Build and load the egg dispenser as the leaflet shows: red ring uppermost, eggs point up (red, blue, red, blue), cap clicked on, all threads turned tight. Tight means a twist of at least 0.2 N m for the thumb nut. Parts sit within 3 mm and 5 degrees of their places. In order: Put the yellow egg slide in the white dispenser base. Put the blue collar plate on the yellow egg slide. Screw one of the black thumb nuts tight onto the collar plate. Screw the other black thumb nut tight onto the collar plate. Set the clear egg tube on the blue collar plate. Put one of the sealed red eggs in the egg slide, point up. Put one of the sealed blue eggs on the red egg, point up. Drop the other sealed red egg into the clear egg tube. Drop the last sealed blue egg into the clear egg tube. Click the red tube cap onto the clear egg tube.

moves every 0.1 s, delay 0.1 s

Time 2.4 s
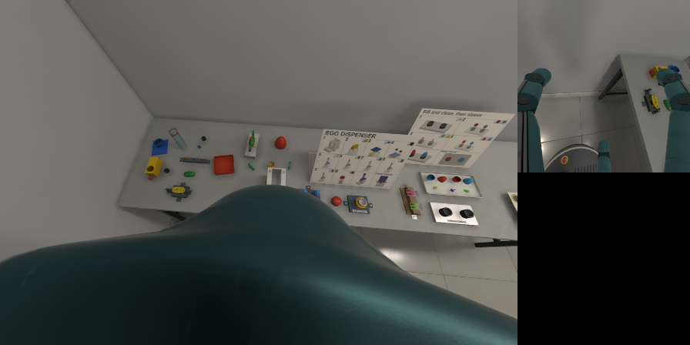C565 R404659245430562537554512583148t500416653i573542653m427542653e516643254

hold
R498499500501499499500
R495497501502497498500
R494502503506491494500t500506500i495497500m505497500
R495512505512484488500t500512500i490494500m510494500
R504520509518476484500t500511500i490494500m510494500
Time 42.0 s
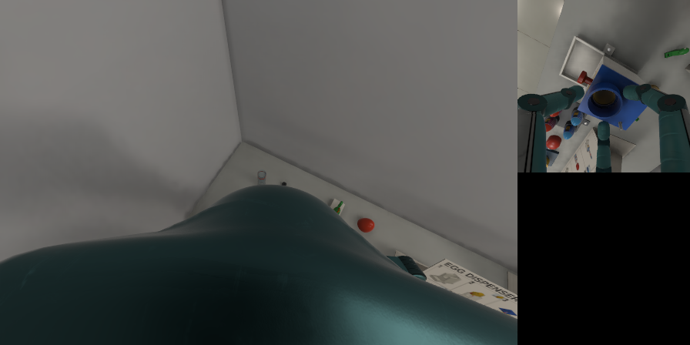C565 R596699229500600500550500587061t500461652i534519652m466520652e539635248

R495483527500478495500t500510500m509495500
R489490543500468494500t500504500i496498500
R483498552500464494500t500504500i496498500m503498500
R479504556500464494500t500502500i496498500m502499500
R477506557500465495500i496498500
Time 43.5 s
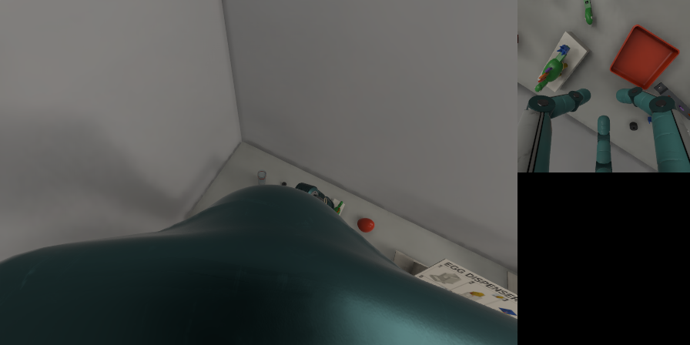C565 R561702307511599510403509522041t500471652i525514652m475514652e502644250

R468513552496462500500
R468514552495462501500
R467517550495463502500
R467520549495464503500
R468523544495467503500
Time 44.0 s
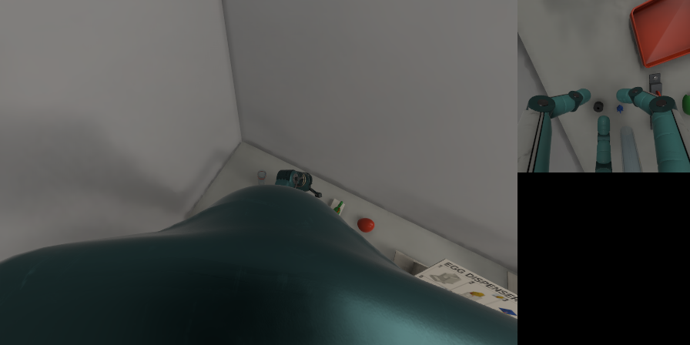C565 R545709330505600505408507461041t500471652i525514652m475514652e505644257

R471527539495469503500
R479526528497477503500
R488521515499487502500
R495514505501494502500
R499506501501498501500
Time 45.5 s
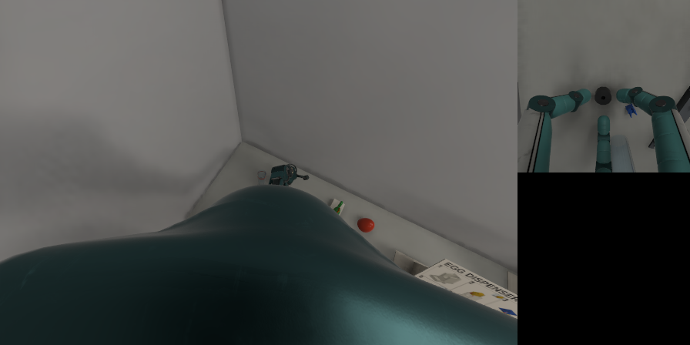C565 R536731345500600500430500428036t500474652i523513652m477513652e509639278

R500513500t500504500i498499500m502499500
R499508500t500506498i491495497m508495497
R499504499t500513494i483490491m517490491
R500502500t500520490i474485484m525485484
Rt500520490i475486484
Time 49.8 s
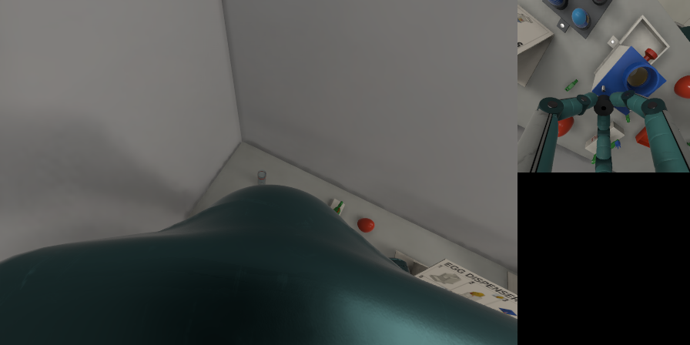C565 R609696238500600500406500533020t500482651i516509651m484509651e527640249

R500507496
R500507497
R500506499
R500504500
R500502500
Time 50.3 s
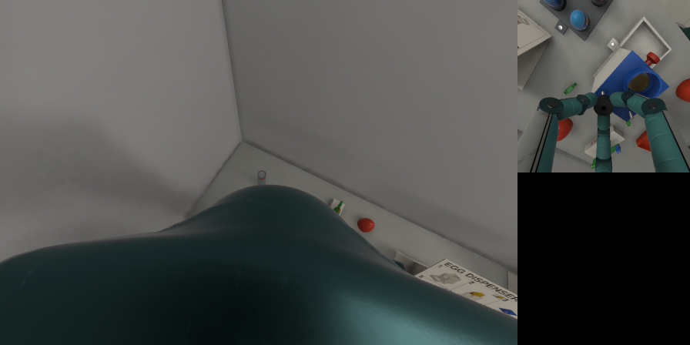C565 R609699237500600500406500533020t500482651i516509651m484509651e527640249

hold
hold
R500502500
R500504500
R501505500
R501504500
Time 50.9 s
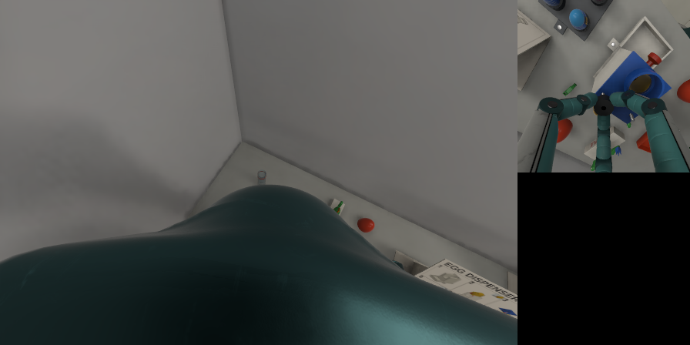C565 R609701237500600500406500533020t500482651i516509651m484509651e527640248

R500503500
hold
hold
hold
R499504500499500497500
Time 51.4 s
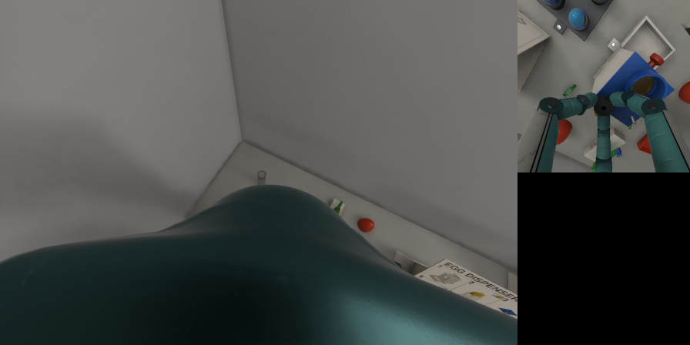C565 R610702236500600500406500533020t500482651i516509651m484509651e527640248

R499507500499503494500
R499506500500519495500
R500502501502536498500i476485484m523486485
R500502501503548500500
R500502501503553500500
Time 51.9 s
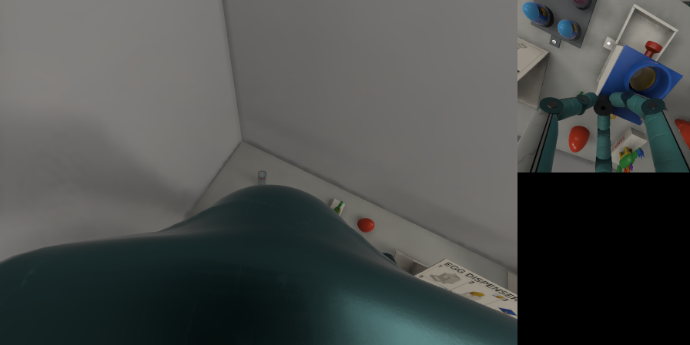C565 R610703237505600500429504570020t500481652i515509651m484509651e529640250

R500502501502554499500i477485485m523486486
R500501501502555499500i477485485m523486486
R500501501503555500500i477485485m523485486
R501502500503555500500i477485485m523485485
R501502500503554500500i477485485m523485485
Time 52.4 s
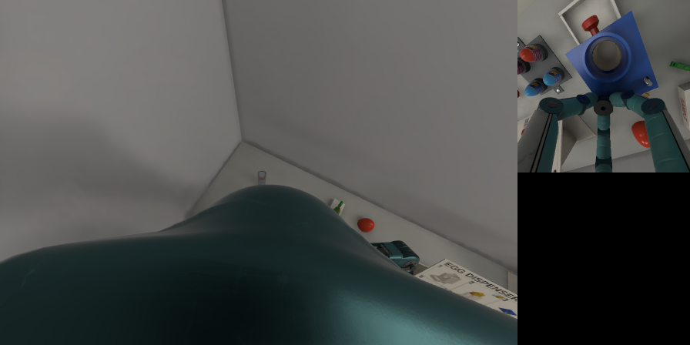C565 R610703236506600499518500598020t500482651i516509651m484509652e545633252

R500501501503555500500i477485485m523485485
R500501501504555500500i477485485m523485485
R501501500504555500500i477485485m523485485
R501501500504554500500i477485485m523485484
R500501500504554500500t500519490i477485485m523485485
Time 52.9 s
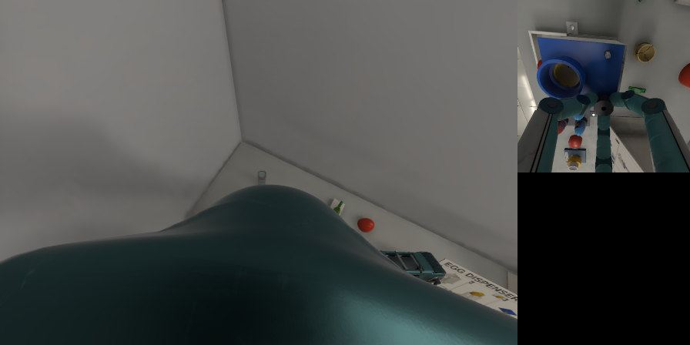C565 R610703237506600498591495540020t500482651i516509651m484509652e561621248

R500501500504555500500i477485485m523485484
R501501500504555500500i477485485m523485484
R501501500504555499500i477485484m523485484
R500501500504554499500i477485484m523485484
R500501500504554499500i477485484m523485484
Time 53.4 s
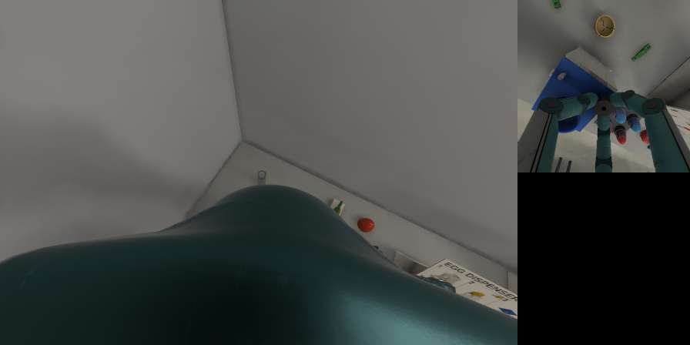C565 R610703236505600498584494447020t500482651i516509651m484509651e562619240

R500501500504554499500i477485484m523485484
R500501500504555498500i477485484m523485484
R500501500504555498500i477485484m523485484
R500501500504554499500i477485484m523485485
R500501500504555499500i477485484m522485485
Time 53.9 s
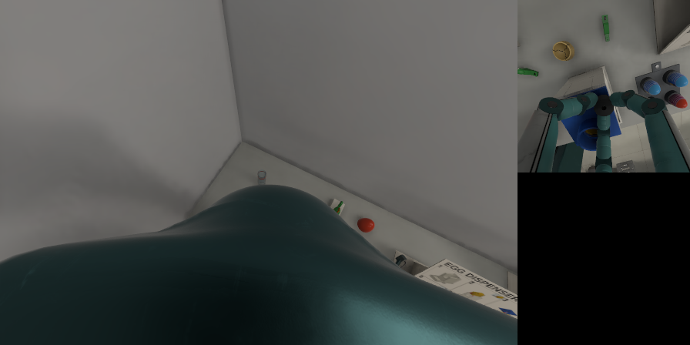C565 R610703236505600498503498400020t500482651i516509651m485509651e546631238

R500501500503555498500i477485484m522485485
R500501500503555498500i477485484m522485485
R500501500503554498500i477485484m522485485
R500501500503555498500i477485484m522485485
R500501500503553498500i477485484m522485485
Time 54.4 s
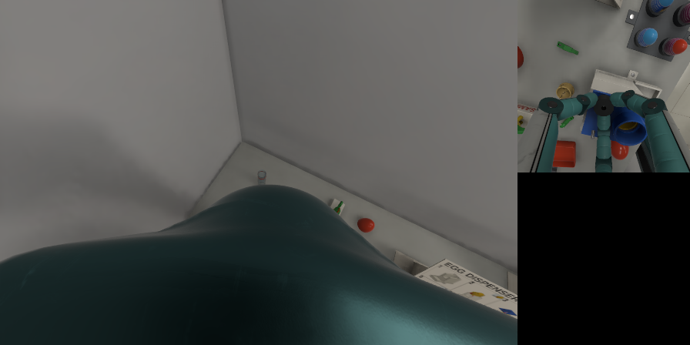C565 R610703236504600499419503442020t500482651i516509651m485509651e530639244

R500501500502550498500i477485484m522485485
R500500501502539498500i477485485m522485485
R500500501501521498500i477485485m522485485
Ri477485484m522485485
Ri477484484m522485485
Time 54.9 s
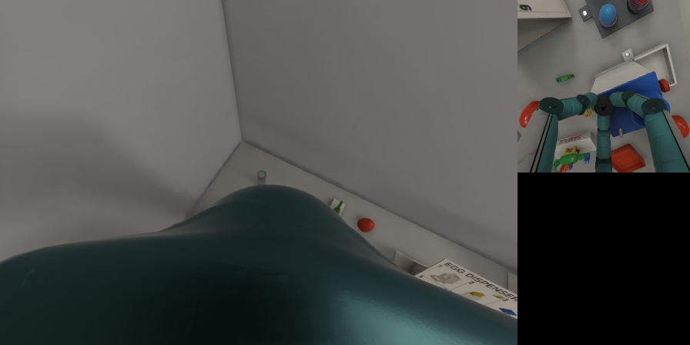C565 R609703237506600499400506493020t500482651i516509651m485509651e524641247

Ri477484484m522485485
Rt500511495i487491493m513491493
Rt500501500i499499500m501499500
R500500500500500500500t500499500i501500500m499500500
R500501500t500499500i501500500m499501500
Rt500498499i501501499m499501499
Rt500498499i502501499m498501499
Rt500497500i502501500m498501500
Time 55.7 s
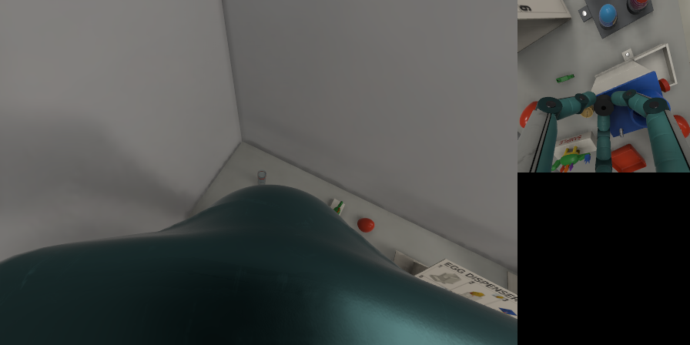C565 R609703237506600499400506492025t500479652i518510652m482510651e524641247

Rt500499500i502501500
R500497500t500499501m498501501
R500493500t500498501i502501501m498501501
R500489500500495501500m497501501
R500488500499484501500
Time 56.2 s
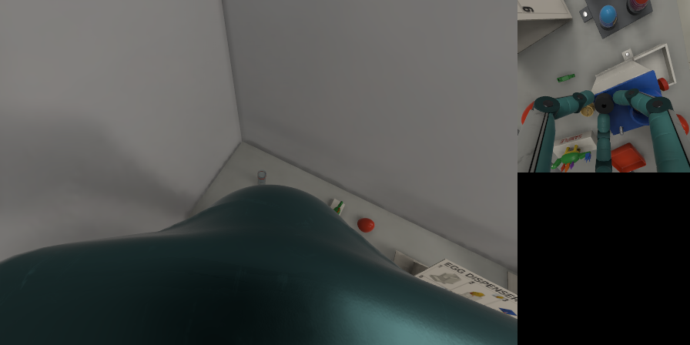C565 R609701237505600499401505490032t500475652i521512652m479512652e524641247

R500490499498470500500t500499500i501501500
R500495499497455500500
R500498500497446501500
R501499500497442501500
R502500499497442501500
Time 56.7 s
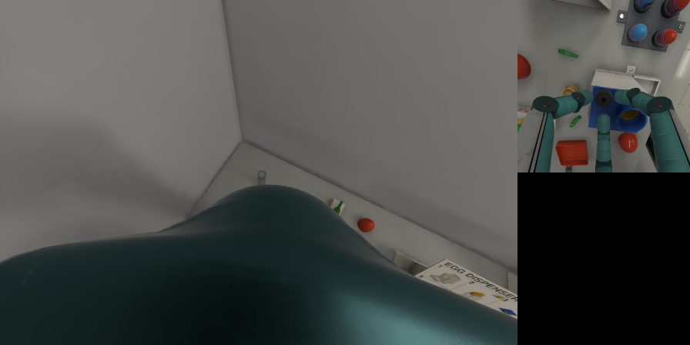C565 R609698237505600498430503429034t500475652i522513652m478513652e529639244

R503500499497442501500
R504500499497442501500
R504500500497442502500
R504499500497442502500
R504499500497442501500
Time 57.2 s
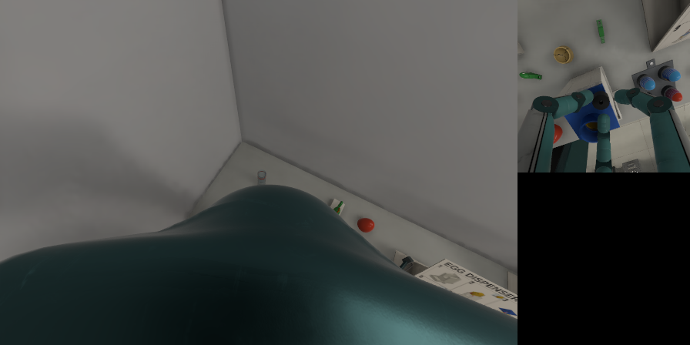C565 R611699236506600499537496407034t500475652i522513652m478513652e551627238

R503500500497443501500
R502500501496443501500
R501499500496443501500
R500499501496442501500
R500499501496442501500
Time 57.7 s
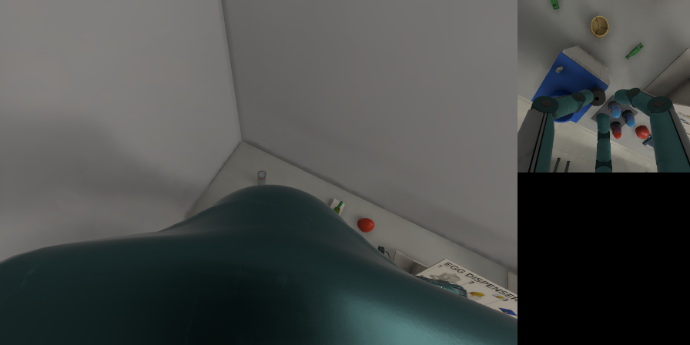C565 R612698236506600499599494485034t500475652i522513652m478513652e564617242

R499500501496442501500
R499500501496442501500
R498501501496443500500
R497500501496443500500
R495500501496442500500
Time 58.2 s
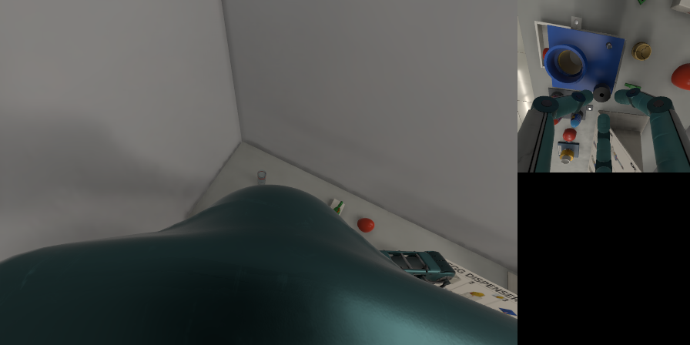C565 R611698236505600499563497578034t500475652i522513652m478513652e554626251

R495500501496442500500
R495501501496443500500
R497501500496442500500
R498500500497442500500
R499502500497443500500
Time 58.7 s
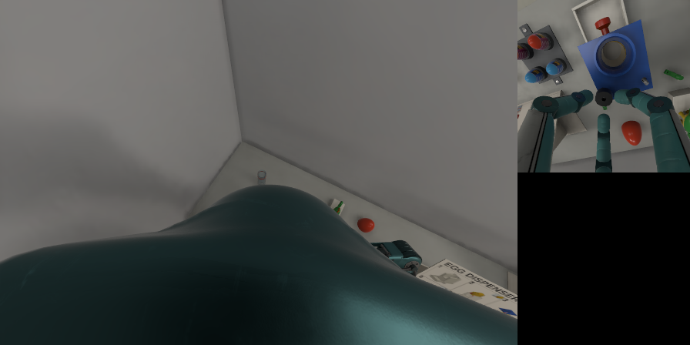C565 R610698236505600499463503593034t500475652i522513652m478513652e534638252

R499506500497443500500
R500509500497448500500t500505500i496498500m504498500
R500512500498458499500i492495500
R500511500499473499500t500505500i496498500m504498500
R500507500500487500500t500505500i496498500m504498500
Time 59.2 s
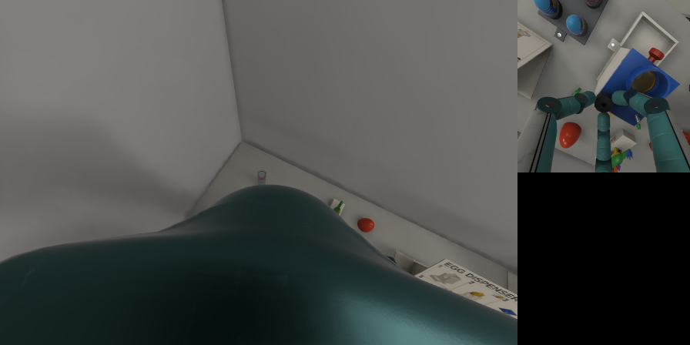C565 R610702237505600498408506539026t500479652i518510653m481511652e525641249

Rt500500499i501500500m504498500
Rt500503498i495497498m504498498
Rt500511494i484491491m514492492
Rt500519491i475486485m522487486
Rt500516493i479488488m519489489
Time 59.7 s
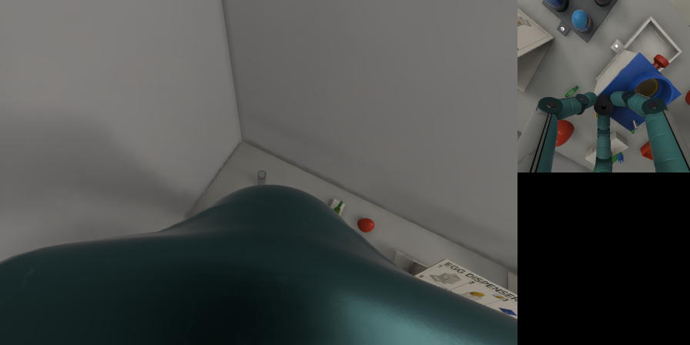C565 R610703236505600499406505533021t500481651i516509652m484509652e524641249

Rt500514494i482489490m517491491
R500500500500502500500
R500501500501517500500
R499501501502535500500
R499501501503546499500t500515493i481489489m518490489
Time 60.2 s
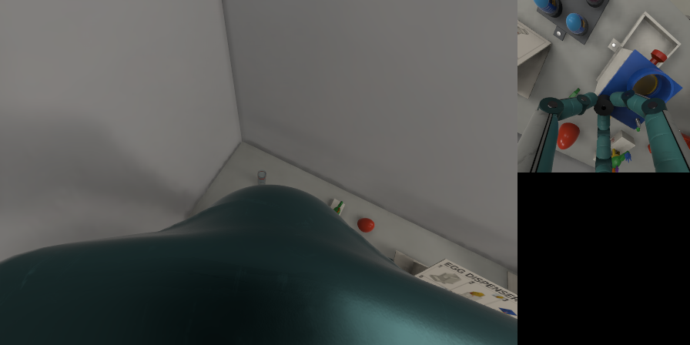C565 R610703236505600499417505555020t500481652i516509652m484509652e526640250

R500501501503552499500t500517492i479487487m521488487
R500501501503554499500t500519490i476486485m523487485
R500501501503555500500t500520490i475485484m524486484
R500501501503555500500
R500500501503554500500
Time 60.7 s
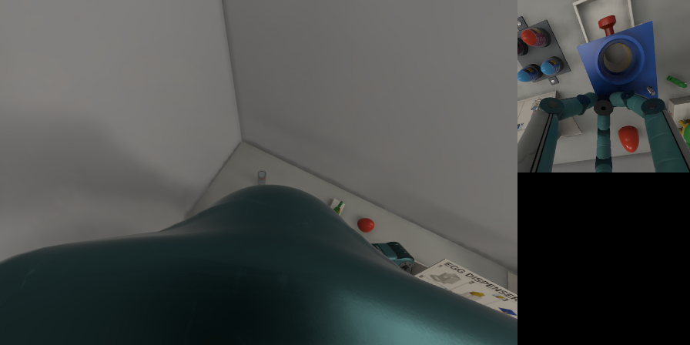C565 R610703236506600499497501600020t500482652i516509651m484509652e541635252

R500500501503554500500
R500500501503555500500
R500500501504555500500
R500500500504554500500
R501500500504554500500
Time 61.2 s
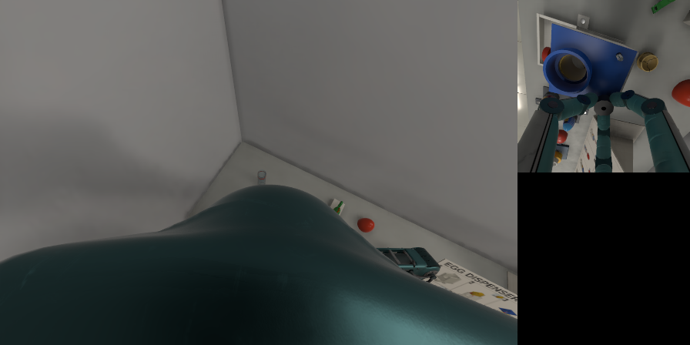C565 R609703236506600499575496566020t500482652i516509651m484509652e555626251

R501500500504554499500
R500500500503554499500
R500500500503554499500
R501500500504554499500
R501500500504553499500
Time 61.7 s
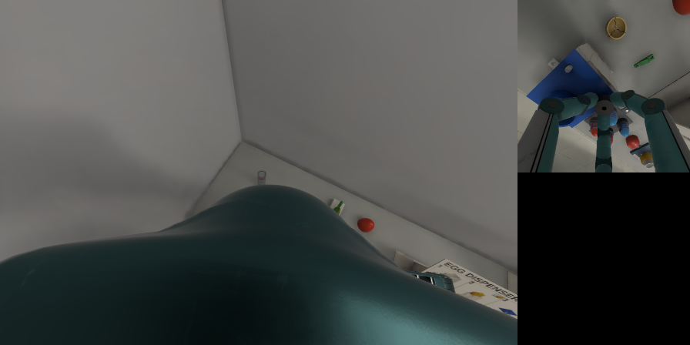C565 R609703236505600498593494465020t500482651i516509652m484509652e563618241

R500500500504553499500
R500500500503554498500
R500500500503554498500
R500500500503554499500
R500500500503554499500
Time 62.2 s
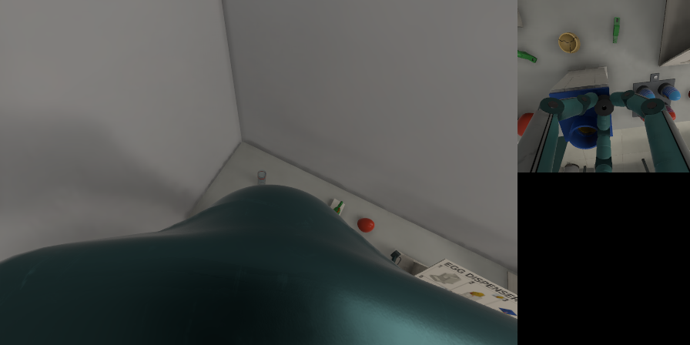C565 R609703236505600498523497403020t500482652i516509652m484509652e549629238

R500500500503553498500
R500501500503553498500
R500501500503554498500
R499500500503554498500t500517491i477486485m522488486
R499500500503554498500t500519490i475485483m524487484
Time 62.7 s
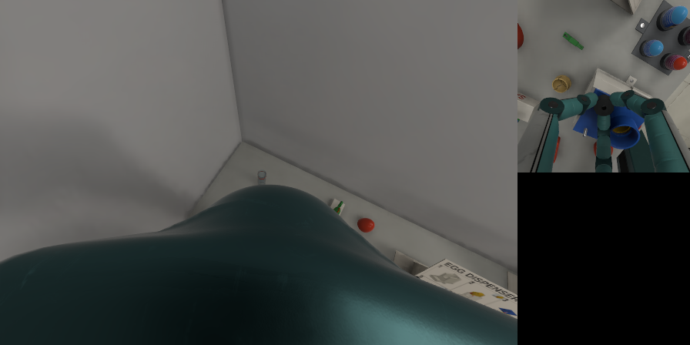C565 R610703236505600499433502426020t500482652i516509652m484509651e532638242

R500500500503552499500m524487484
R499500500503549499500
R500500500502540499500
R500499501501522499500
Rt500518491i476486484m523488486
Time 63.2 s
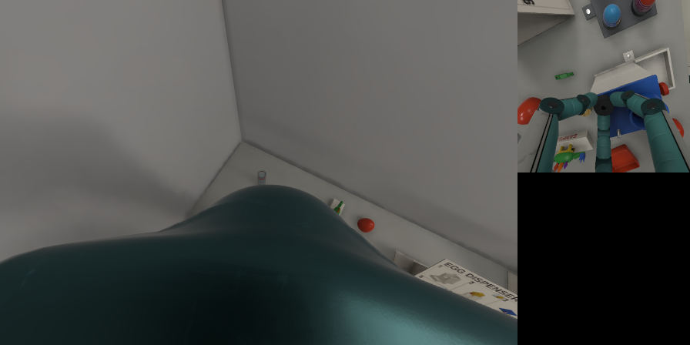C565 R610703236505600499401505491020t500482652i516509652m484509651e524641247

Rt500513494i482489489m517491491
Ri482489489m517491491
Rt500508496i489493494m511495495
R500500500t500502499i498499499m502499499
Rt500499500i501500500m499500500
Rt500499500
Rt500498500i501501500m499501500
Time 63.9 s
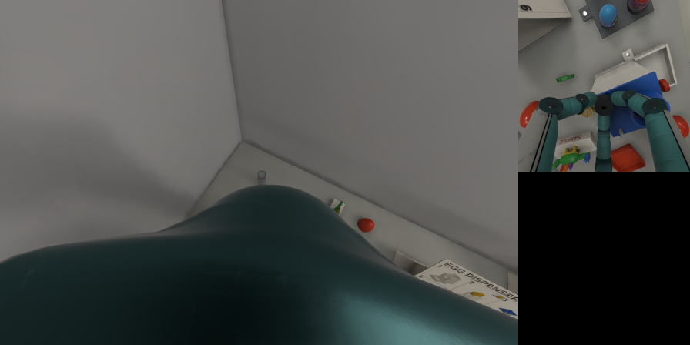C565 R610703236506600499400506492025t500479652i518510653m482510652e524641247

Rt500498499i501501499m498501499
Rt500497499i503502499m497502499
hold
Rt500498500i503502500m498501500
Rt500498501i502501501m499501501
R499498500m499501501
